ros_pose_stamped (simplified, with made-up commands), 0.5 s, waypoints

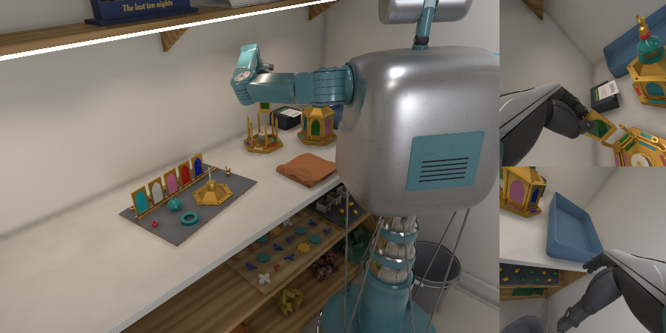R 399 -253 142, 0 0 -100, 100 0 0, 96, tips 15 -12 123, 21 106 124, 4 106 125. L 641 354 238, 6 -1 -100, -90 42 -6, 0, tips 15 -38 124, 21 -54 125, 4 -53 126. Base. Camera -878 512 733, 87 -4 -50, -8 -100 -6
right_pose: {position: {x: 0.3989, y: -0.2532, z: 0.1418}, orientation: {x: -0.707, y: -0.707, z: 0.000, w: 0.000}}
right_gripper: {position: 0.0960}
right_thumb: {thumb_x: 0.0150, thumb_y: -0.0120, thumb_z: 0.1231}
right_index: {index_x: 0.0212, index_y: 0.1056, index_z: 0.1243}
right_middle: {middle_x: 0.0040, middle_y: 0.1063, middle_z: 0.1253}
left_pose: {position: {x: 0.6411, y: 0.3545, z: 0.2376}, orientation: {x: -0.537, y: 0.843, z: -0.020, w: 0.022}}
left_gripper: {position: 0.0004}
left_thumb: {thumb_x: 0.0151, thumb_y: -0.0379, thumb_z: 0.1242}
left_index: {index_x: 0.0208, index_y: -0.0537, index_z: 0.1252}
left_middle: {middle_x: 0.0036, middle_y: -0.0528, middle_z: 0.1256}
base: {forward: 0.0000, left: 0.0000, turn_left: 0.000}

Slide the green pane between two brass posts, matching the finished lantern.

left_pose: {position: {x: 0.6409, y: 0.3543, z: 0.1852}, orientation: {x: -0.532, y: 0.846, z: -0.025, w: 0.023}}
left_gripper: {position: 0.0000}
left_thumb: {thumb_x: 0.0162, thumb_y: -0.0479, thumb_z: 0.1207}
left_index: {index_x: 0.0211, index_y: -0.0484, index_z: 0.1235}
left_middle: {middle_x: 0.0042, middle_y: -0.0493, middle_z: 0.1243}
base: {forward: -0.0001, left: 0.0001, turn_left: 0.000}
